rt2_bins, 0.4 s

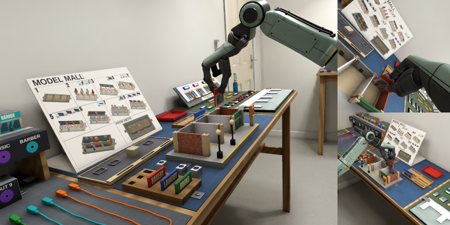R 563 -205 162, -2 -27 -96, 94 -33 7, 0, tips 19 46 149, 31 64 150, 8 66 150, -13 51 67. Base. Camera 523 670 281, 24 -95 -21, -97 -23 -10

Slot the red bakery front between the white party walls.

0 115 192 122 127 126 129 255 128 128 128 128 128 128 128 128 128 128 128 128 128 128 128
